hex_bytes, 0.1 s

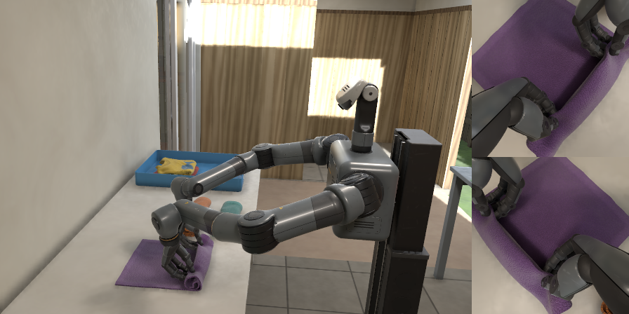R -118 767 1346, 69 72 -7, -72 66 -21, 4, tips 18 38 123, 25 58 124, 6 57 124, -13 52 121. L -129 768 1176, 70 72 -6, 66 -67 -34, 0, tips 18 -42 122, 25 -58 125, 6 -58 125, -13 -52 121. Base. Camera 1605, 1 30 95, 100 -3 0

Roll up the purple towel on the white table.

7F68337E77907E1801FFF8008008008008008008008008008008008007E97CA7E986A7D07EEFFF800800800800800800800800800800800800800800800
